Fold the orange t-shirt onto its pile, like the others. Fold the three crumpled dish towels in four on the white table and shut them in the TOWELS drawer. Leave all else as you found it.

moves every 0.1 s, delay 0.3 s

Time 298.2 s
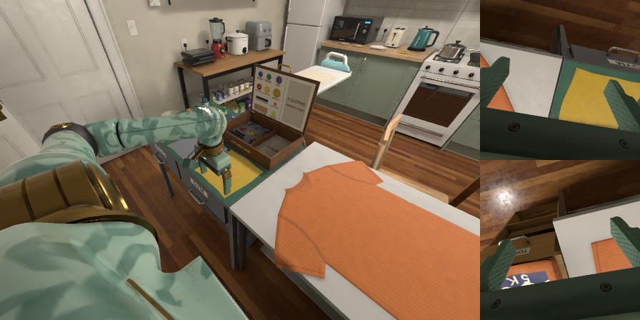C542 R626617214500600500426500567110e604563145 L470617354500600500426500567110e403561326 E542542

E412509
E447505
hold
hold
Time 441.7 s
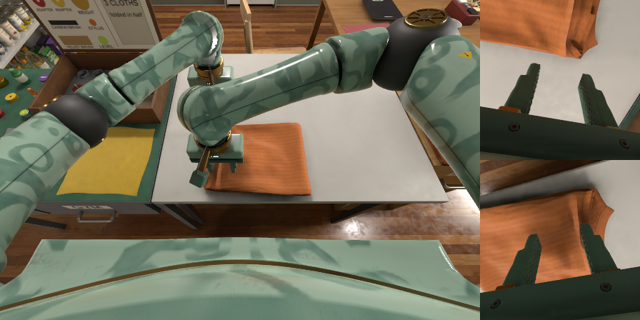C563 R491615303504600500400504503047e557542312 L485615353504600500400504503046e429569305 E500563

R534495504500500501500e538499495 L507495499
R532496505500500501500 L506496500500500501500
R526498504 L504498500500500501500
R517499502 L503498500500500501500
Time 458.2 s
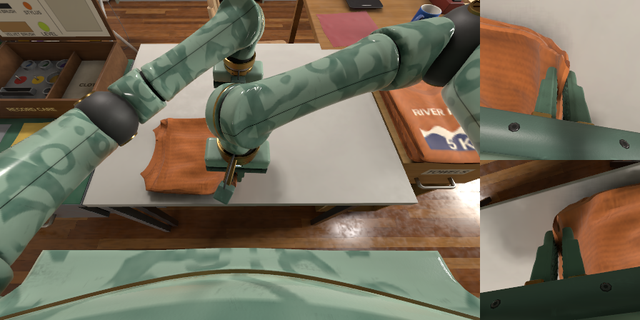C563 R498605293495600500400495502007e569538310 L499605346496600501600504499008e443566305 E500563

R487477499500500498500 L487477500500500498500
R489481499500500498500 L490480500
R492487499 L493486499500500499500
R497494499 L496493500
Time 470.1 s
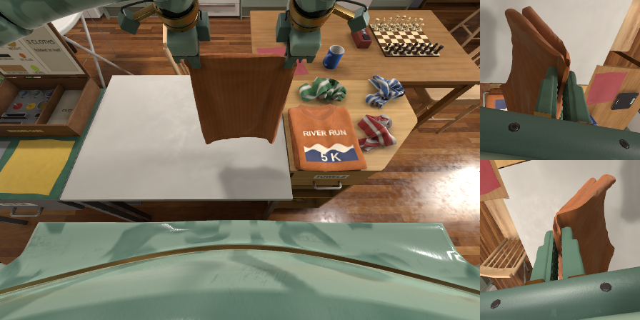C563 R530579354500594534501534406007e591520305 L476578354500594534498466594008e405533310 E500563

B499440500
B499442500
B499444500
B499446500
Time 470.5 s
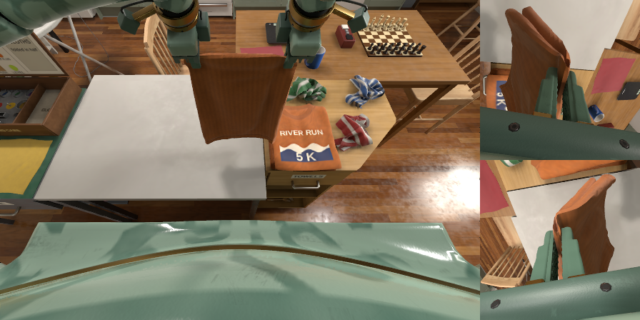C563 R530579354500594534501534406007e591520305 L476578354500594534498466594008e405533310 E500563

B499448500
B500451500
B500455500
B499458500
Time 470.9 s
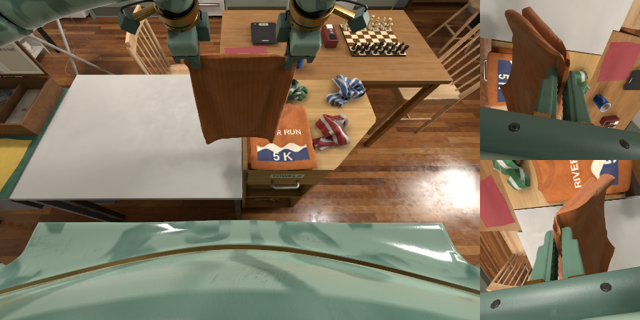C563 R530579354500594534501534406007e592520305 L477578354500594534498466594008e406533310 E500563

L498500499 B499462501
R499499499 B500466501
B500471500
B499475500
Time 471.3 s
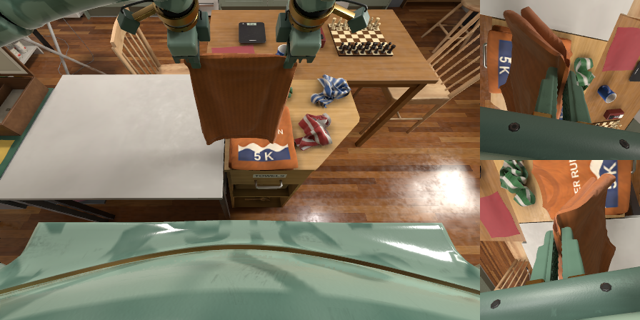C563 R530579354500594534501534406007e592520305 L476578354500594534498466594008e406533310 E500563

B499480500
B500484500
B500489500
B500494500
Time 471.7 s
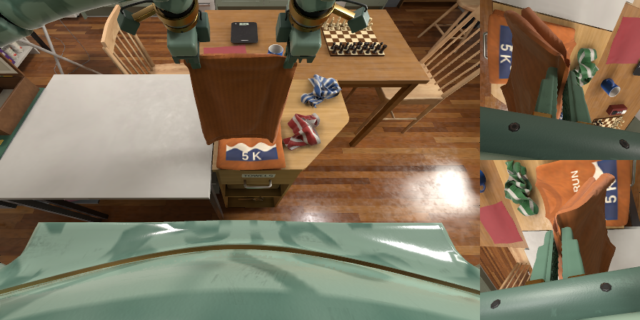C563 R530579354500594534501534406007e593520305 L476579354500594534498466594008e407533310 E500563

hold
hold
hold
hold
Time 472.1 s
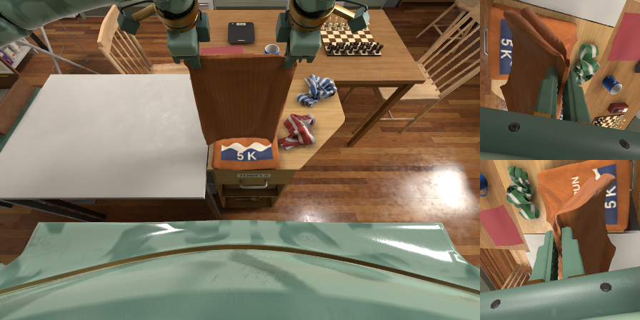C563 R530579354500594534501534406007e594520305 L476578354500594534498466594008e408533310 E500563

hold
hold
hold
hold
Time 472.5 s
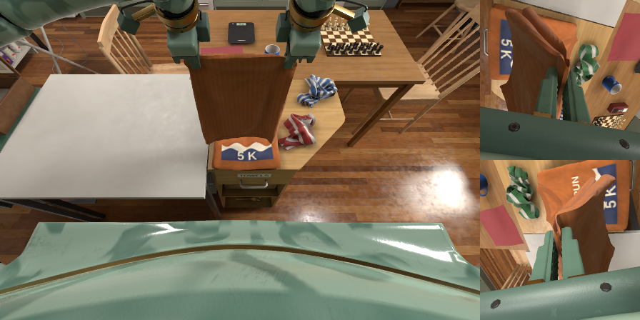C563 R530579354500594534501534406007e594520305 L476578354500594534498466594008e408533310 E500563

hold
hold
hold
hold
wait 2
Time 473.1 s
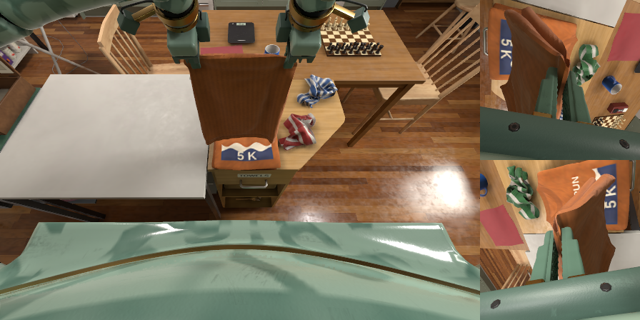C563 R530579354500594534501534406007e594520305 L476578354500594534498466594008e408533310 E500563

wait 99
B502499500
B507497500
B513495500
B518494500
B520493500
B520493500
B517494500
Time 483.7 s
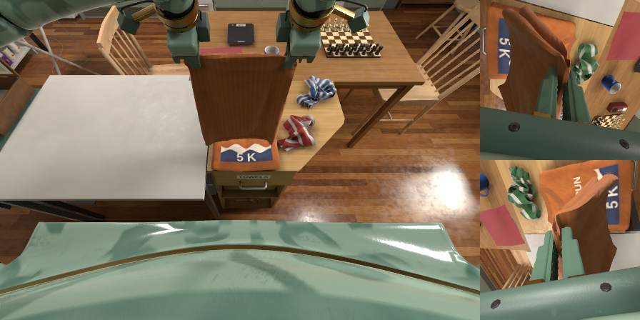C563 R530578355501594535501535406007e595520306 L476578354500594535498465594008e408533310 E500563

B512495500
hold
hold
hold
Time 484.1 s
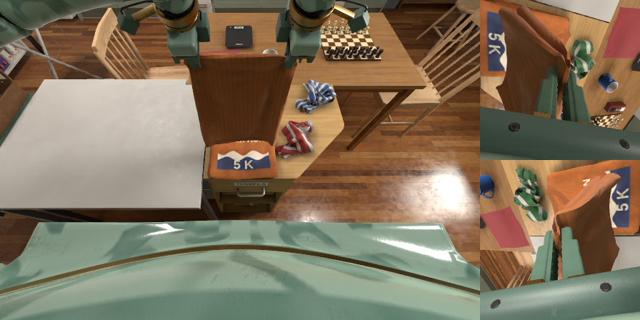C563 R530579354500594534501534406007e594520305 L476579354500594534498466594008e408533309 E500563

hold
hold
hold
hold
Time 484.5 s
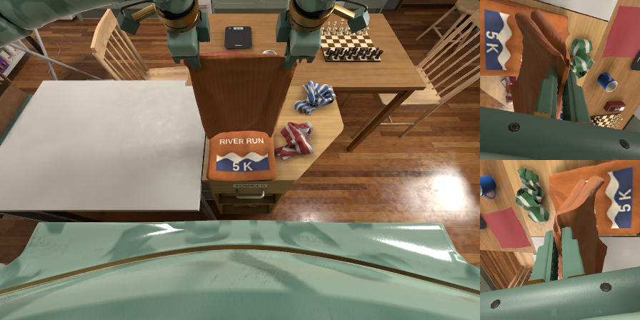C563 R530578354500594534501534406007e594520305 L476578354500594534498466594008e408533310 E500563

hold
hold
hold
hold
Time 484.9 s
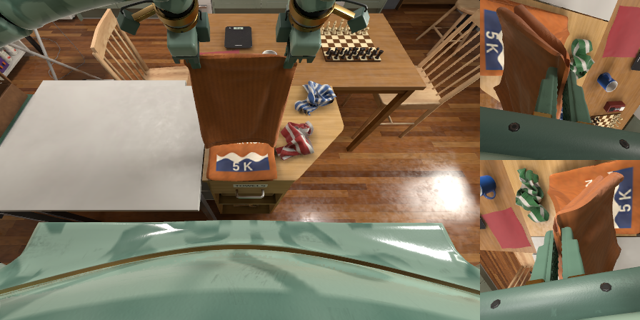C563 R530579354500594534501534406007e594520305 L476579354500594534498466594008e408533310 E500563

hold
hold
hold
hold
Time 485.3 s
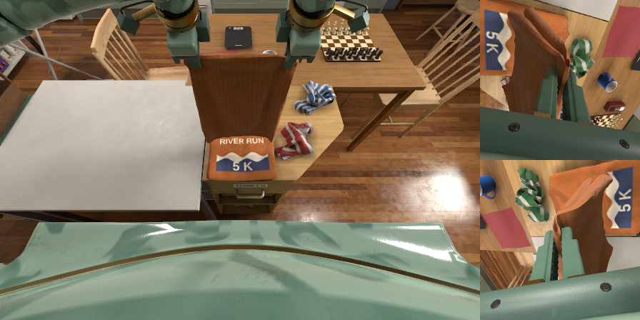C563 R530579354500594534501534406007e594520305 L476578354500594534498466594008e408533310 E500563

hold
R501499505502500500500 L501499505502500500500
R501499512505500500500 L501499512505500500500
R502500519508500500500 L501500519508500500500
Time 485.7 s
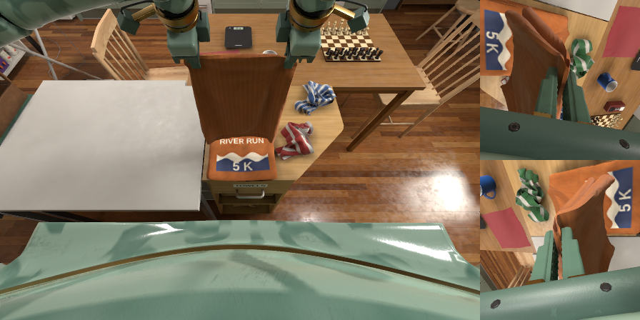C563 R530579354500594534501534406007e594520305 L476578354500594534498466594008e408533310 E500563

R502500524510500499500 L502500524509500500500
R502499526510500499500 L502499526510500499500
R502499526511500500500 L502499526511500499500
R503499526511500500500 L501499526511500500500
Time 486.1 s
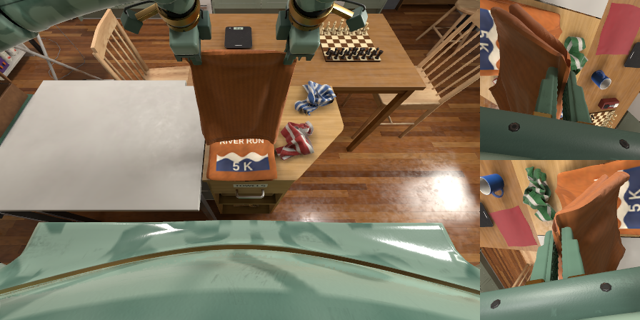C563 R530579359501592540501540408007e594521306 L477579359500592540498460592008e409535310 E500563

R503499526511500500500 L502499526511500500500
R503500526511500500500 L502499526511501500500
R502500526511500499500 L501499527511501499500
R501499525511500499500 L501499526511500499500
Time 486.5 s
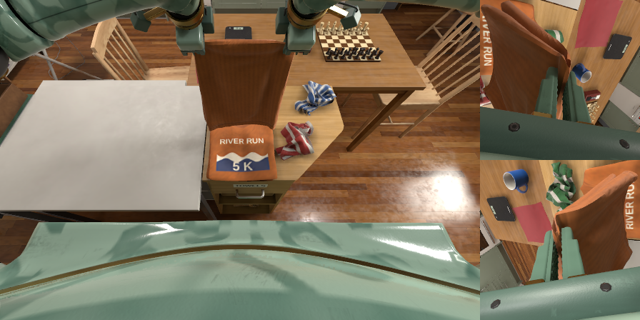C563 R531579370501585553501553415007e593524307 L478579370501585553497447585008e411538311 E500563

R501499526511500500500 L501499526511500500500
R502500526511500500500 L501500526511500500500
R502500526511500500500 L500500526511500500500
R501500527510500500500 L500500527510500499500
